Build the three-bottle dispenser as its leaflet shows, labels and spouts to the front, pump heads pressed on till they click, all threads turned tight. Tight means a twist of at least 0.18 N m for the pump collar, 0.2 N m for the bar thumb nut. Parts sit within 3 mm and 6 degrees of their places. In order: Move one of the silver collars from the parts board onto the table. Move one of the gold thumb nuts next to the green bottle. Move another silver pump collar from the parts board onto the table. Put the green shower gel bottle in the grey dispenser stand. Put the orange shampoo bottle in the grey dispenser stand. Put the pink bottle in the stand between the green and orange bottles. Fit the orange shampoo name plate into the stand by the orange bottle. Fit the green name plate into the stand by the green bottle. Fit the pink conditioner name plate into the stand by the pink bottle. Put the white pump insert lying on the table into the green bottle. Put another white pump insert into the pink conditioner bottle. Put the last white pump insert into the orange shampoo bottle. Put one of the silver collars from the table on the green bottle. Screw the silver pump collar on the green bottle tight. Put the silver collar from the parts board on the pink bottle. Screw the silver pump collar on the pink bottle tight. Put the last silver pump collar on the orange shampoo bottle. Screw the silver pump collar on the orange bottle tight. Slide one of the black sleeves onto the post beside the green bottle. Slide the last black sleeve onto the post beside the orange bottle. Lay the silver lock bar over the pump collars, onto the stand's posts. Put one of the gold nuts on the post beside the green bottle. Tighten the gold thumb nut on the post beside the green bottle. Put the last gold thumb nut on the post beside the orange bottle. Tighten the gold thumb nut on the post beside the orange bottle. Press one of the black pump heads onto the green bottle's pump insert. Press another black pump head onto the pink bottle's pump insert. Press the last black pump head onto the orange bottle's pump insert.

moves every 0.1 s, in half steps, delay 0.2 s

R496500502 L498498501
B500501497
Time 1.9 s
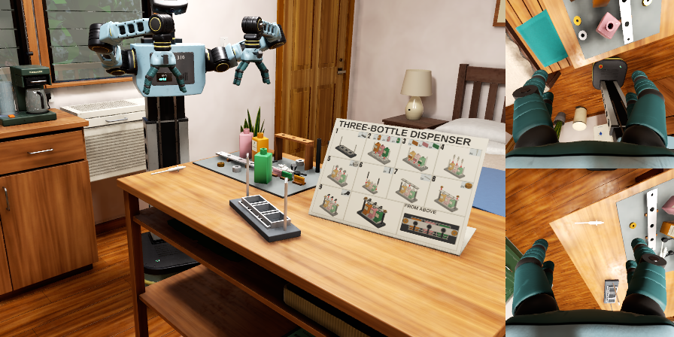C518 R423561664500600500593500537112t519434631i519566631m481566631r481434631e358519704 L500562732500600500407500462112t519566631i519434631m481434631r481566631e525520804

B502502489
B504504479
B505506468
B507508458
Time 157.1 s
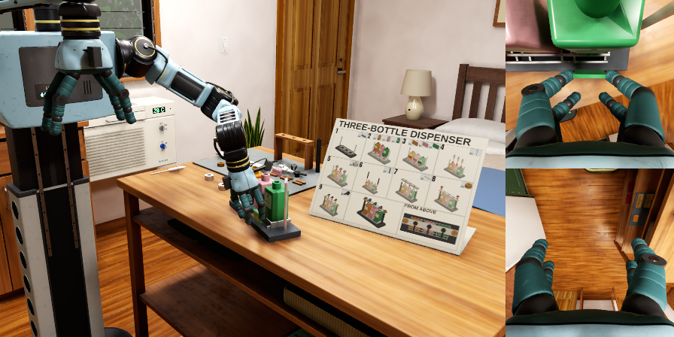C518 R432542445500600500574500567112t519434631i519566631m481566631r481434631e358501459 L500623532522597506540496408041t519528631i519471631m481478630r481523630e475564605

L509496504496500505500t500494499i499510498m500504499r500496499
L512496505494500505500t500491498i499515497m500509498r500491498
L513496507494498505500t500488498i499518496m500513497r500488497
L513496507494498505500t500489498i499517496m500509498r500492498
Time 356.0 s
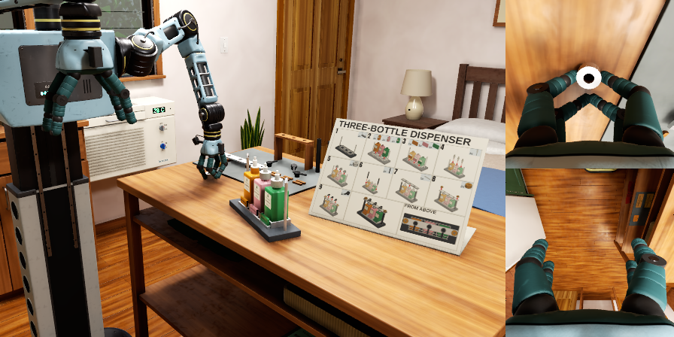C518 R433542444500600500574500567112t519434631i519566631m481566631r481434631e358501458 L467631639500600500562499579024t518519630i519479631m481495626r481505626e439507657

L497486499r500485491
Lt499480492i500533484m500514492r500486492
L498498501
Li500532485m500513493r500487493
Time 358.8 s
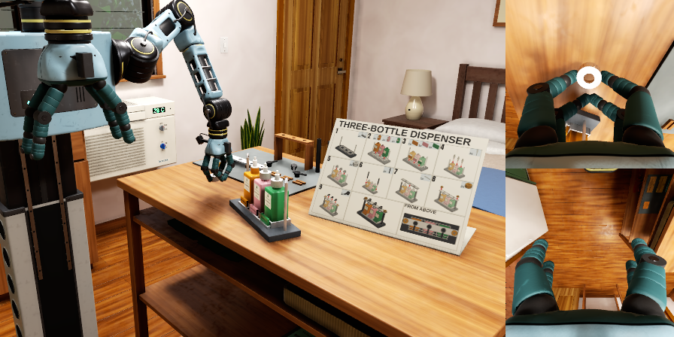C518 R440542411500600500574500567112t519434631i519566631m481566631r481434631e366501425 L474623605500600500562500579025t518519630i519479631m481495626r481506626e441501623

L551404485500468500500
L566382475500460500500e460466492
L578370464497456499500e469472492
L583368452497456499500e486480491
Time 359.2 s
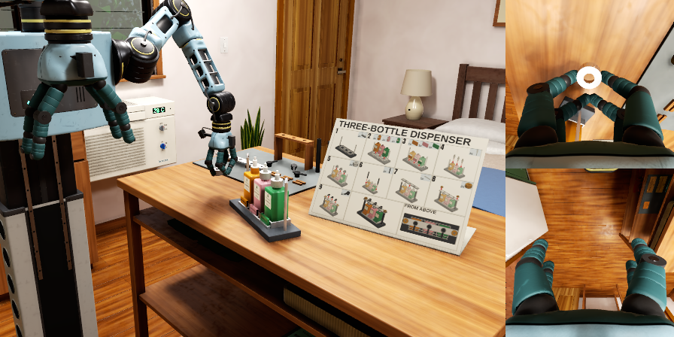C518 R440542411500600500574500567112t519434631i519566631m481566631r481434631e366501425 L478616605500600501555499584025t518519630i519479631m481495626r481506626e438498622

L588378439497454499500e512490492
L587392424498452501500e538496491
L583418403498448501500e567504486
L576446386497442499500e586508480
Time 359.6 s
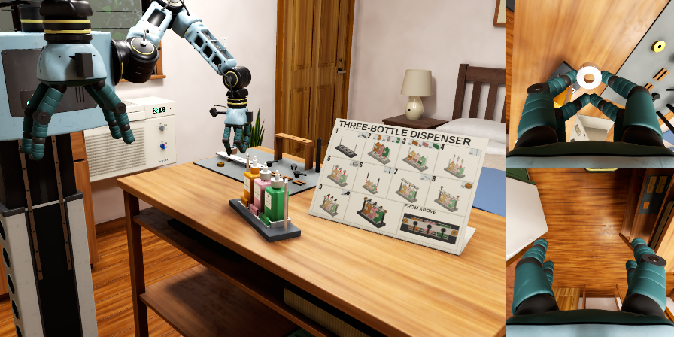C518 R440542411500600500574500567112t519434631i519566631m481566631r481434631e366501425 L492596598500600501533499594025t518519630i519479631m481495626r481506626e435494620

L559484384499440498500e596518477
L541512393497442499500
L523526423497458499500
L509524452497474499500
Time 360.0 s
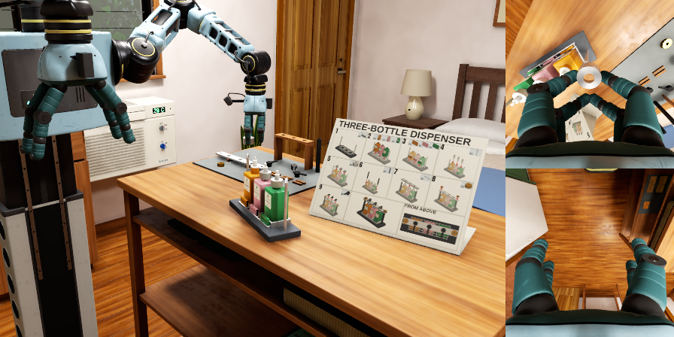C518 R440542411500600500574500567112t519434631i519566631m481566631r481434631e366501425 L504586582500600501503499600025t518519630i519479631m481495626r481506626e447494618

L502514478
hold
hold
hold
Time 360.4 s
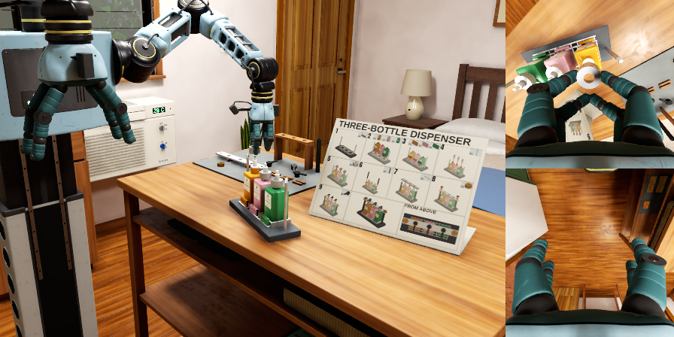C518 R440542411500600500574500567112t519434631i519566631m481566631r481434631e366501424 L508589572500600500485500599025t518519630i519479631m481495626r481506626e455497616

L497500499
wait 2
L496500502
L496502502
L496504502
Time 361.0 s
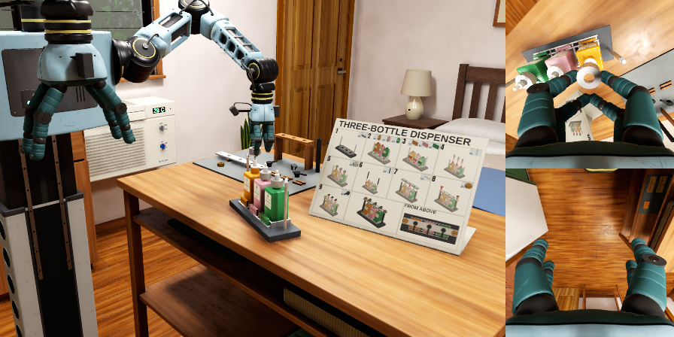C518 R440542411500600500574500567112t519434631i519566631m481566631r481434631e366501424 L508590572500600500484500599025t518519630i519479631m481495626r481506626e456498615

L498506501
L498508501
L497510499
L496512500
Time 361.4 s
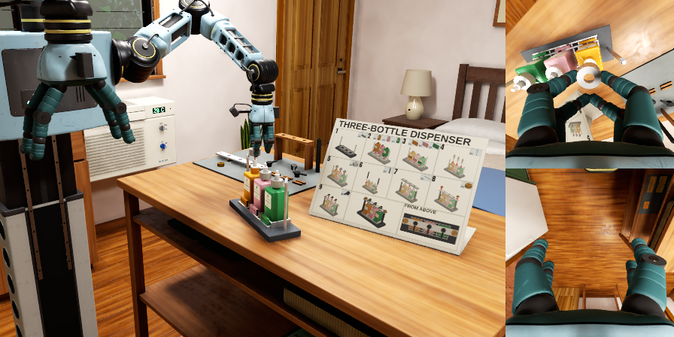C518 R440542411500600500574500567112t519434631i519566631m481566631r481434631e366501424 L508591572500600500484500599025t518519630i519479631m481495626r481506626e456498615

L496512500
L496512500
L498512501
L498512501
